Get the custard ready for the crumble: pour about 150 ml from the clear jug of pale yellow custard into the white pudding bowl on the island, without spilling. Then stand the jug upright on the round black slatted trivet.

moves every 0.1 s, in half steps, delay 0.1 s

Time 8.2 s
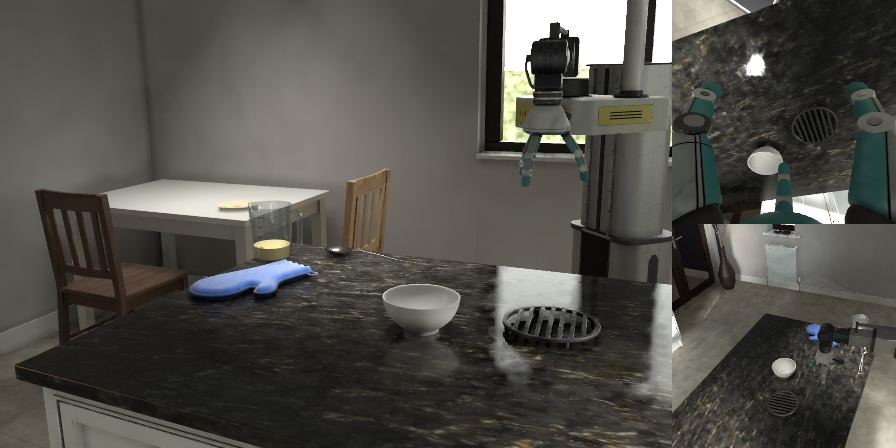C513 R612562614501600500529500404142t500418647i571541647m429541647e620500637

hold
R496500502
R490500506500502500500
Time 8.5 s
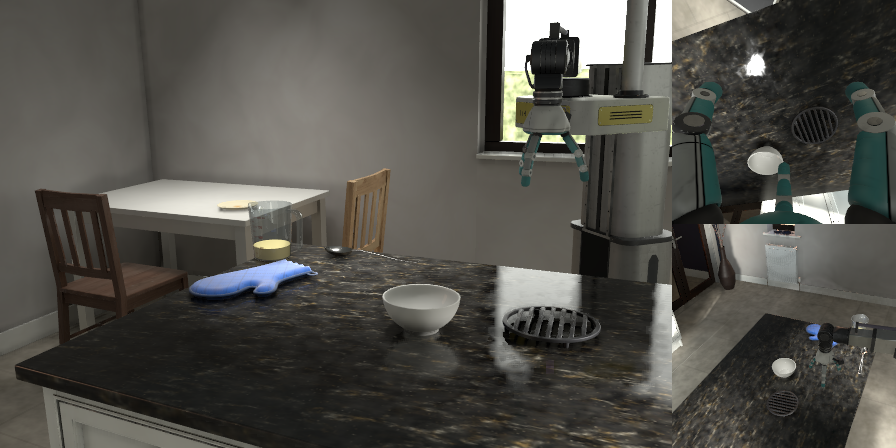C513 R611562614501600500529500404142t500418647i571541647m429541647e620500638

R479500513500504500500
R465500521500504500500
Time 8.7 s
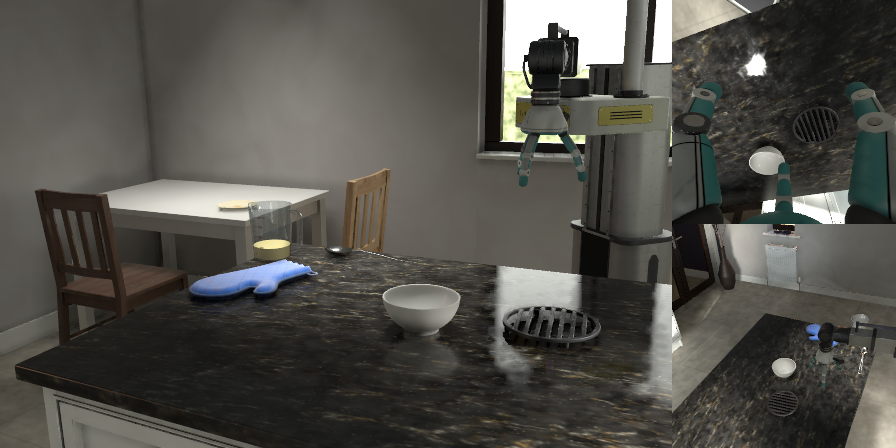C513 R609562615501600500528500404142t500418647i571541647m429541647e618500639

R448500530500506500500
R436500539500510500500
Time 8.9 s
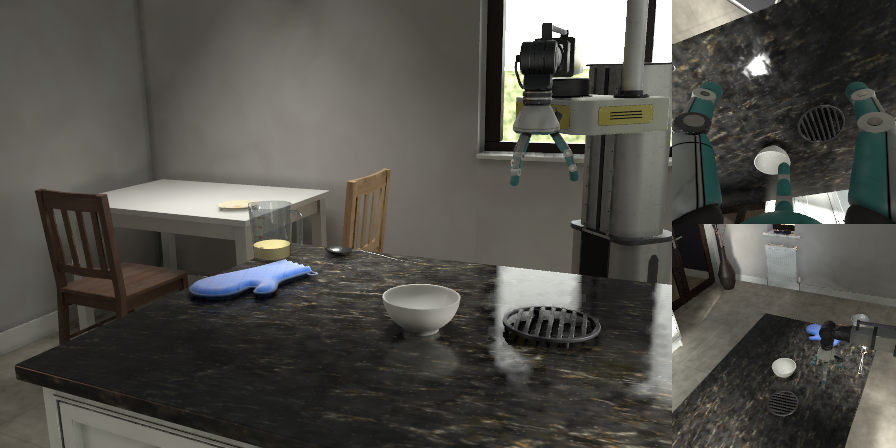C513 R604562618501600500526500403142t500418647i571541647m429541647e614500641

R425500546500512500500
R415500550500512500500
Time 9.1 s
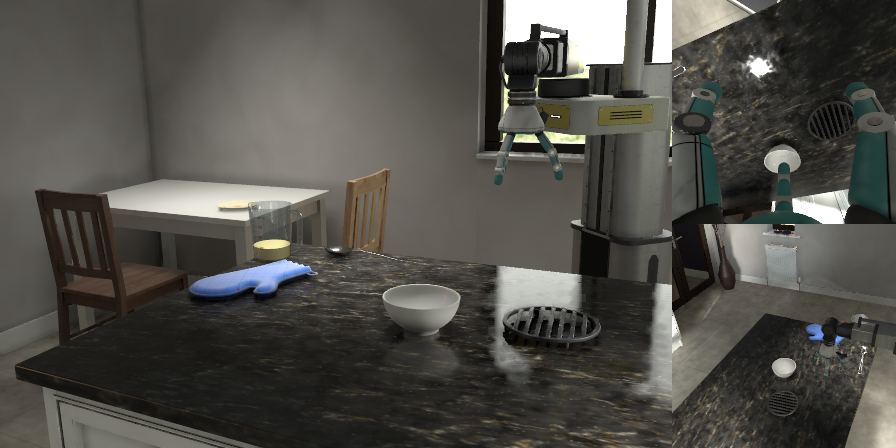C513 R596562623501600500521500402142t500418647i571541647m429541647e607500646

R411500554502512501500
R407500552501512503500
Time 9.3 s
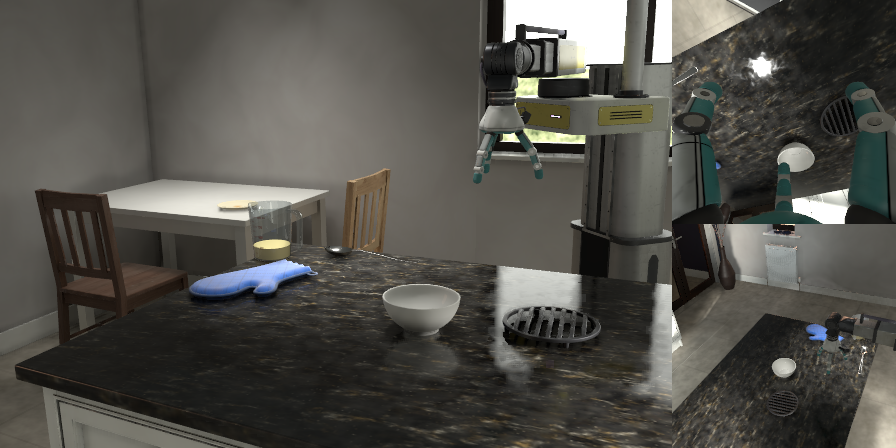C513 R586562629501600500517500401142t500418647i571541647m429541647e599500650

R409500549499514502500
R413500551500514500500
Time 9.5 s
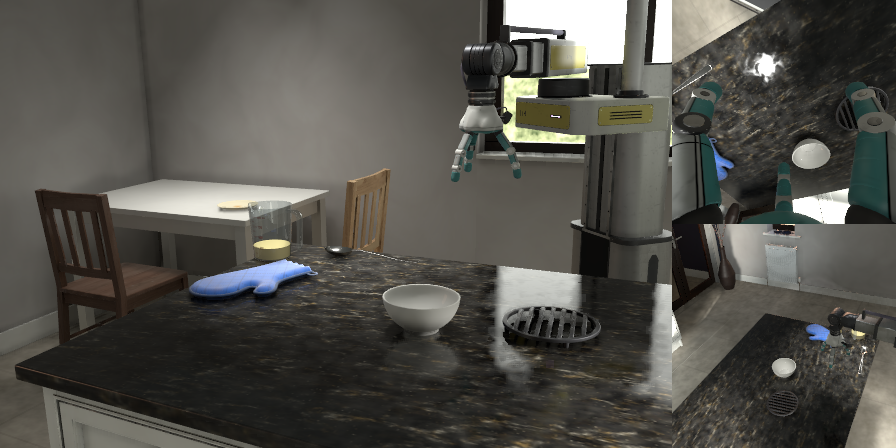C513 R578562633501600500513500401142t500418647i571541647m429541647e595500653

R411500554502512501500
R411500554502512501500
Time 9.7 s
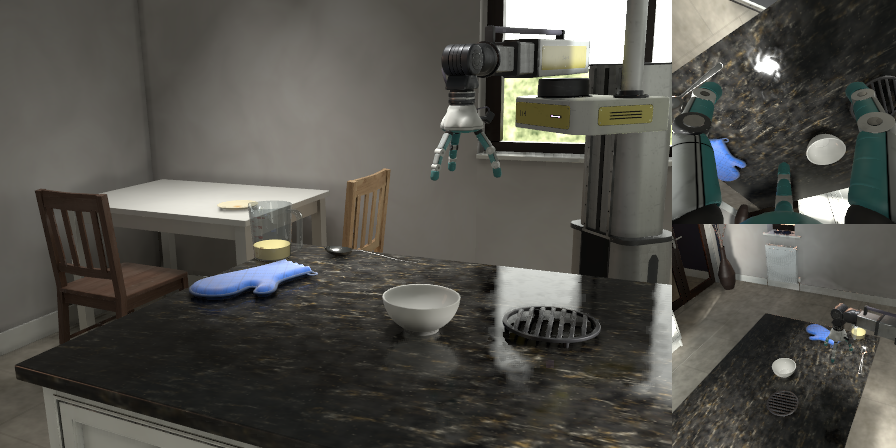C513 R566562640501600500507500400142t500418647i571541647m429541647e582500660

R412500553502514501500
R408500551501514503500
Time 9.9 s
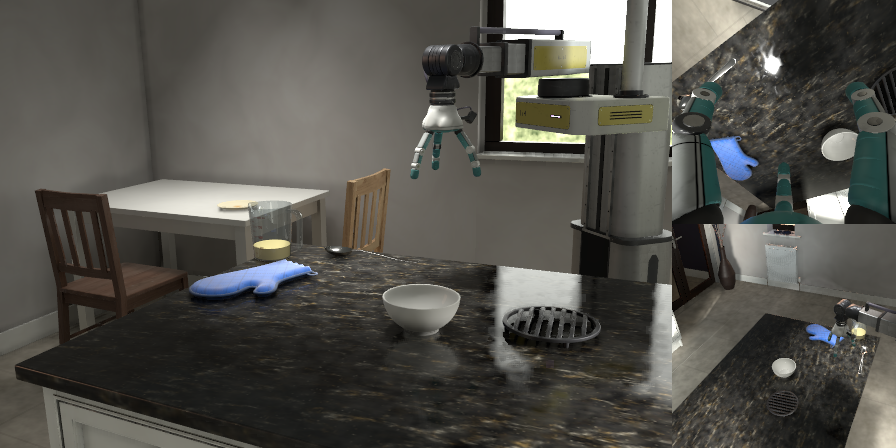C513 R556562646501600500502500400142t500418647i571541647m429541647e574500664

R409500549499512502500
R413500551500512500500
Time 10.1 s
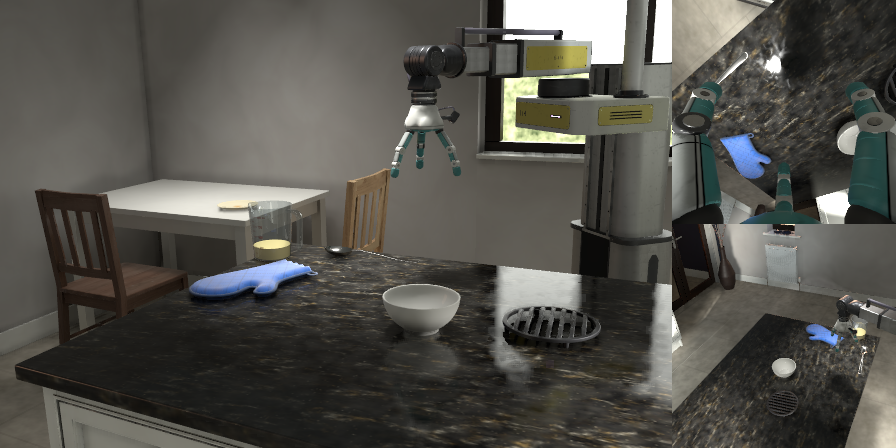C513 R546562651501600500497500400142t500418647i571541647m429541647e565500668

R411500554502512501500
R411500554502512501500
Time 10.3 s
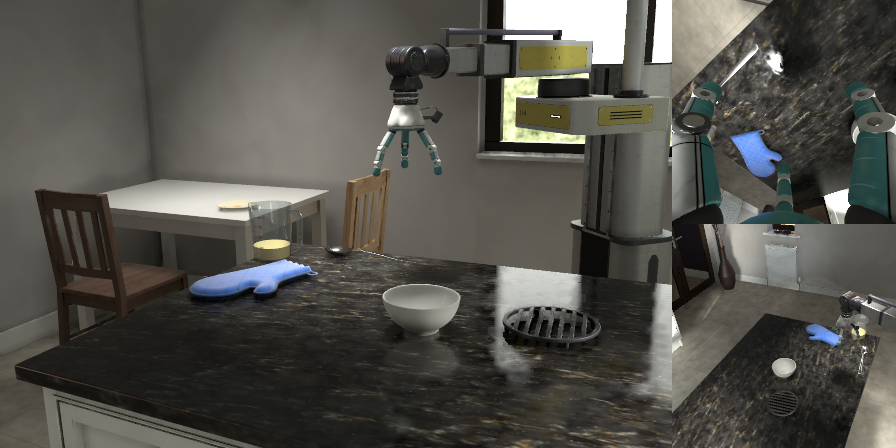C513 R536562657501600500493500400142t500418647i571541647m429541647e556500673

R413500551500514500500
R414500549500514500500
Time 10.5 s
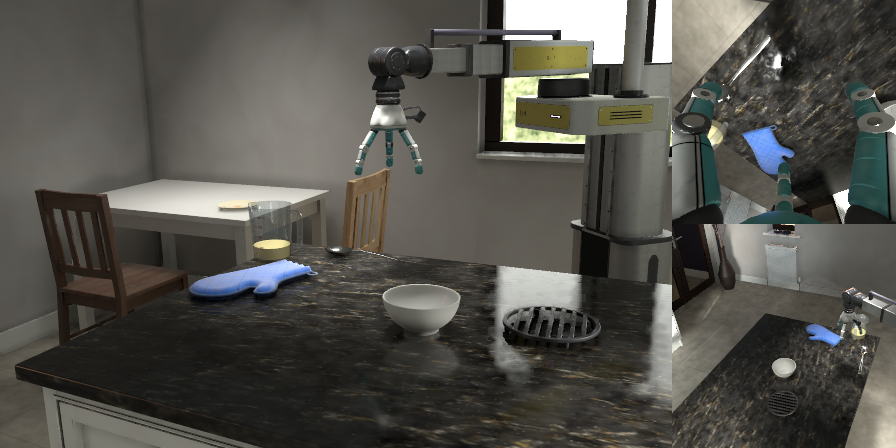C513 R527562663501600500487500401142t500418647i571541647m429541647e548500677

R408500551501512503500
R407500552501512503500
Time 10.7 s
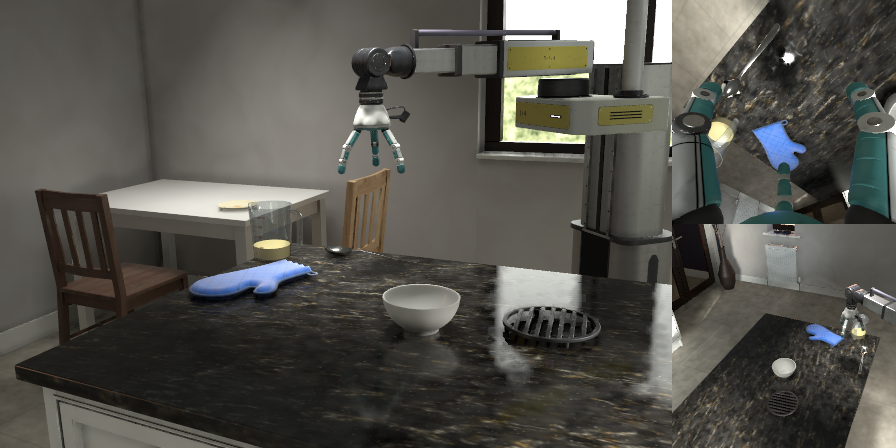C513 R517562668501600500483500401142t500418647i571541647m429541647e539500682

R410500556502514501500
R413500551500514500500
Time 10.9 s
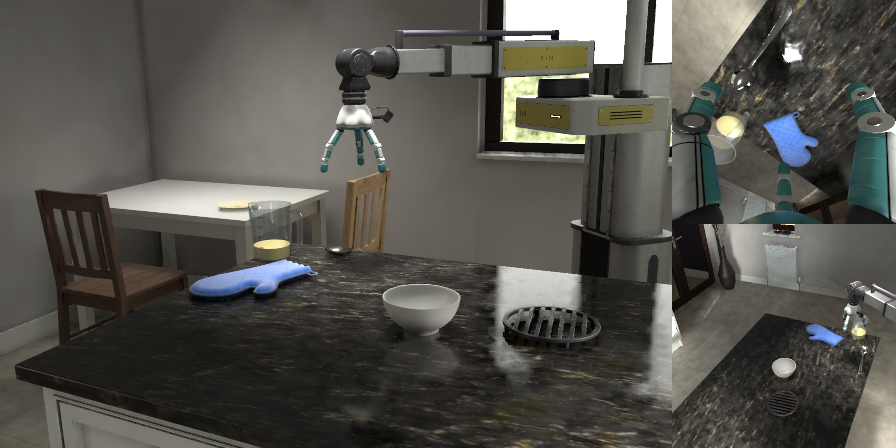C513 R507562675500600500478500402142t500418647i571541647m429541647e529500686

R413500551500512500500
R411500554502512501500
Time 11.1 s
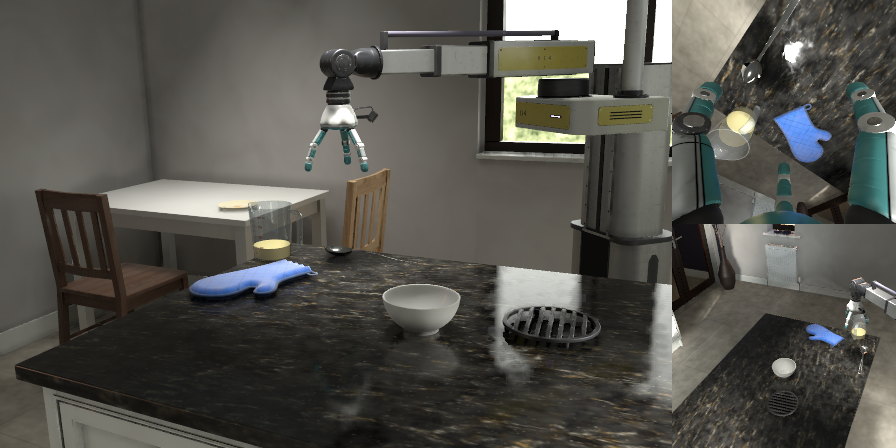C513 R497562680501600499473500404142t500418647i571541647m429541647e520500691

R411500554502514501500
R413500551500514500500
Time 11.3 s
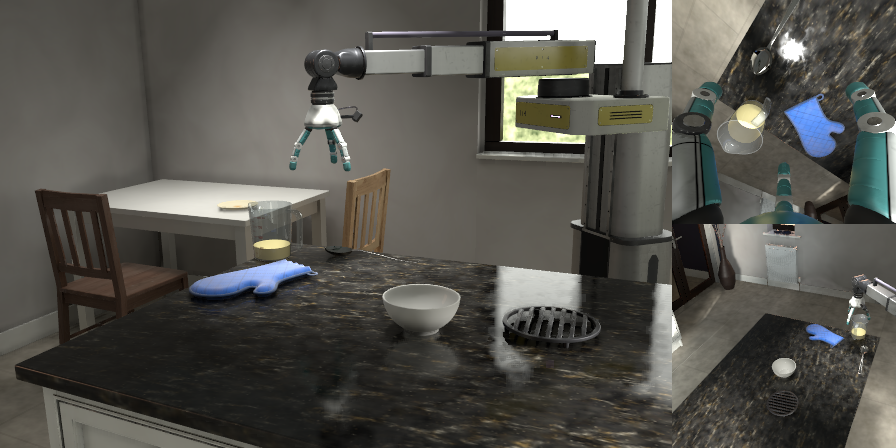C513 R487562686501600500468500405142t500418647i571541647m429541647e511500695

R413500551500512500500
R407500552501512503500
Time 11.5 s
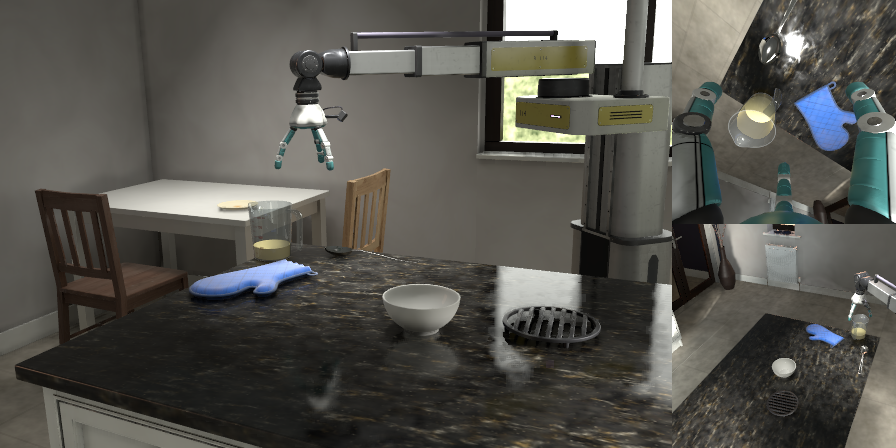C513 R478562692501600500464500407142t500418647i571541647m429541647e501500700

R411500550501512503500
R423500545500512500500
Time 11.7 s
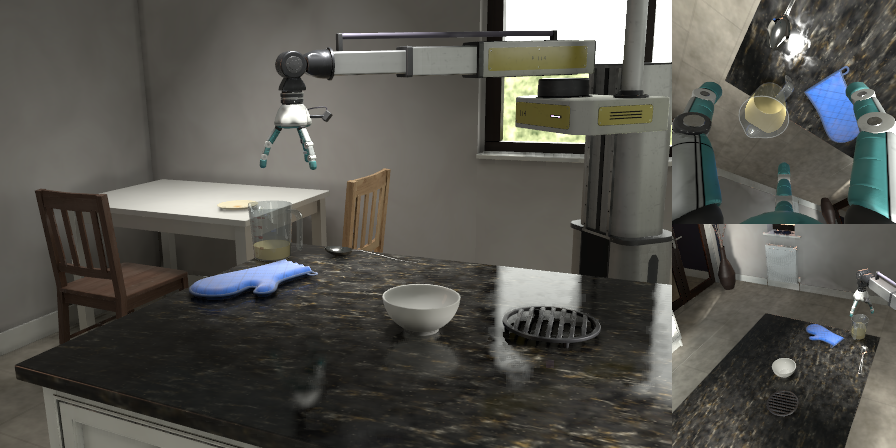C513 R468562697500600500459500409142t500418647i571541647m429541647e492500705

R434500538500510500500
R446500533502508501500
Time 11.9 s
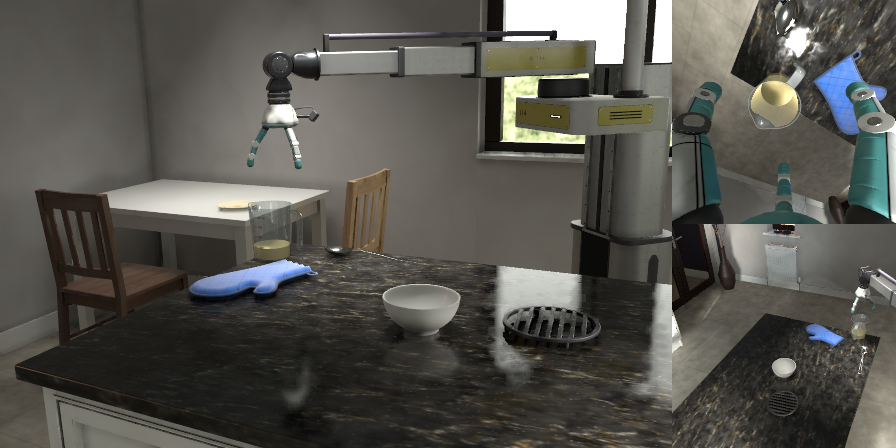C513 R460562702500600500456500410142t500418647i571541647m429541647e485500708

R462500526
R479500513500502500500
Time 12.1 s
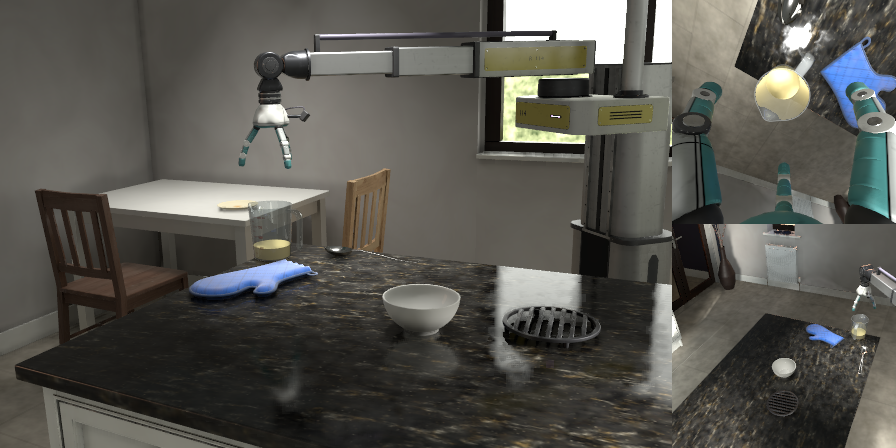C513 R455562705500600500454500411142t500418647i571541647m429541647e480500711

R490500506500502500500
hold
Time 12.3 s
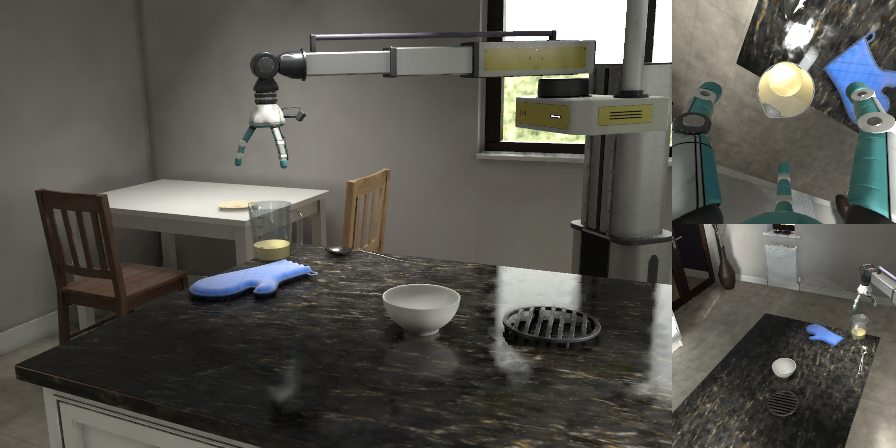C513 R454562705500600500454500411142t500418647i571541647m429541647e479500711

hold
R500500500
R495500497
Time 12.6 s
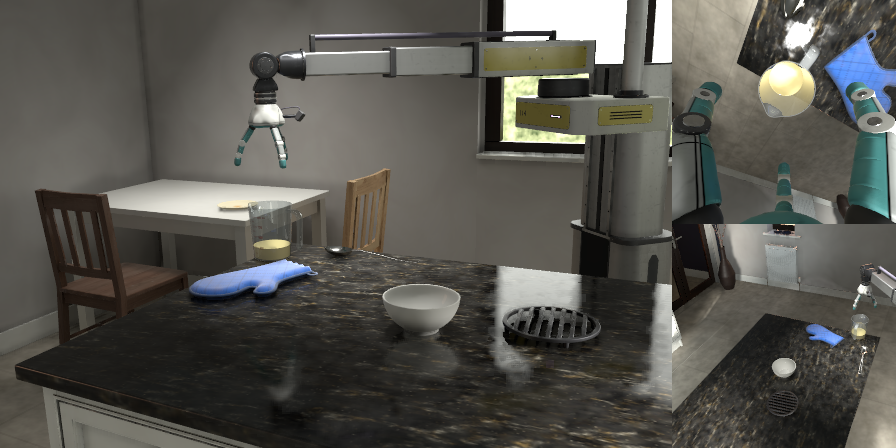C513 R454562705500600500453500412142t500418647i571541647m429541647e479500711

R491500495
hold
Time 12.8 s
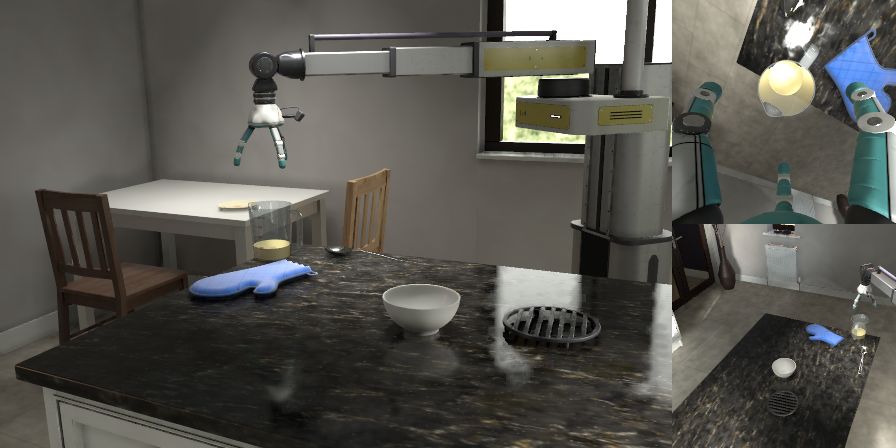C513 R453562705500600500453500412142t500418647i571541647m429541647e478500711

hold
hold
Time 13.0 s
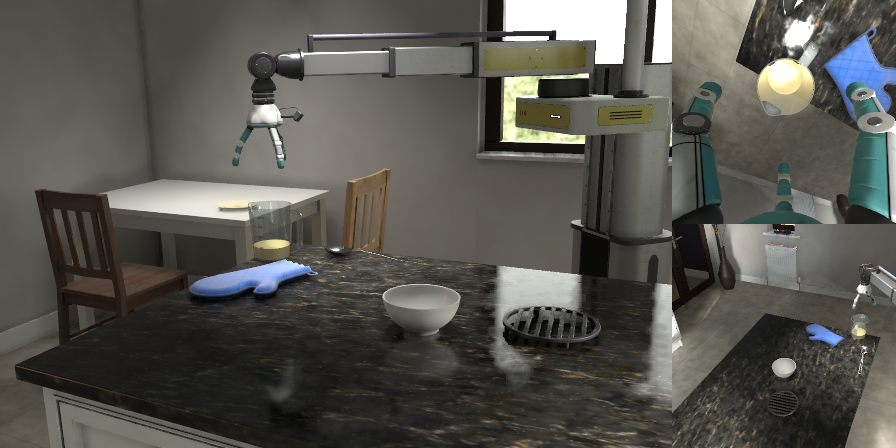C513 R453562705500600500453500412142t500418647i571541647m429541647e478500711

R498502499
R498512499e500512500
R498526499e500526500
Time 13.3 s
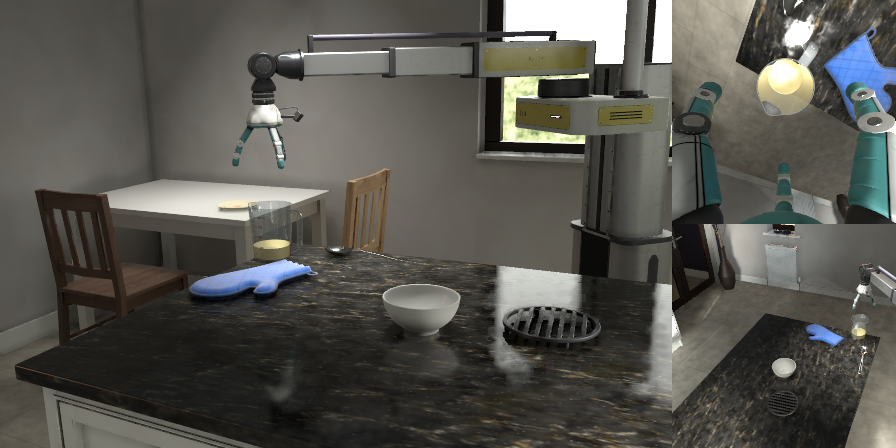C513 R453563705500600500453500412142t500418647i571541647m429541647e478501711

R500540500e502538501
R500552500e502544501
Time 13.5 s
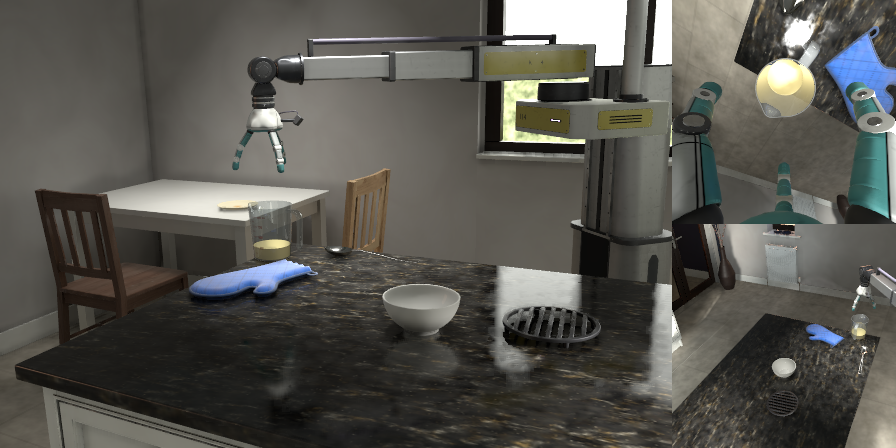C513 R453567705500600500453500412142t500418647i571541647m429541647e477505711

R500558500e502544501
R500558500e502544501
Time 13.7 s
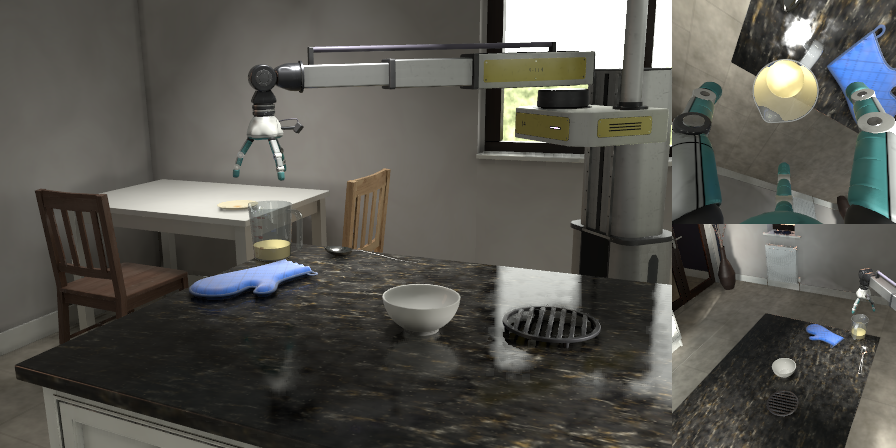C513 R453572705500600500453500412142t500418647i571541647m429541647e478510711

R500558500e502544501
R500556500e502544501
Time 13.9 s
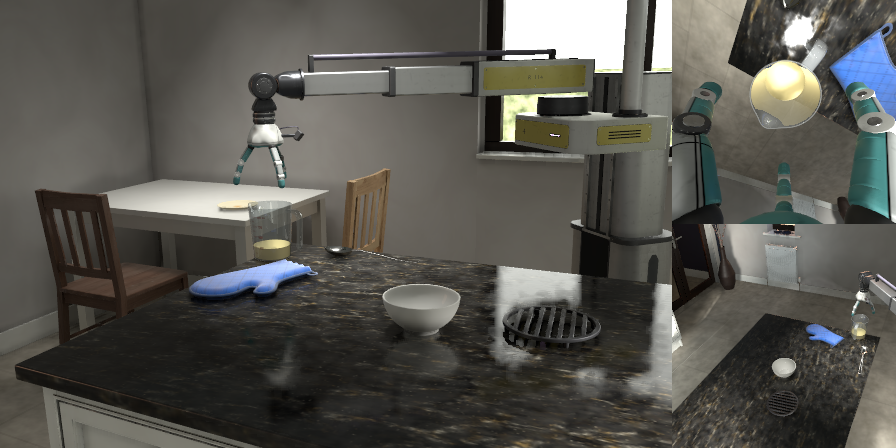C513 R453577705500600500453500412142t500418647i571541647m429541647e477515711

R500556500e502544501
R500556500e502544501
